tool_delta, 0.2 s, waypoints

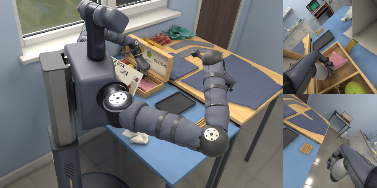R 363 665 923, 0 100 0, 82 0 57, 0, tips 21 44 80, 17 48 124, 6 44 74, -10 41 66, -23 38 59. L 68 997 1508, 0 100 0, -68 0 73, 0, tips 15 -38 124, 24 -52 125, 6 -52 125, -10 -43 56, -22 -41 51. Base. Camera 1061, 4 60 80, 100 -7 0

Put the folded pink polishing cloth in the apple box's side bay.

R500500500i500500500m500500500r500500500l500500500 L500503509t505461478i494519491m499518489r500500500l501501500 B500500500
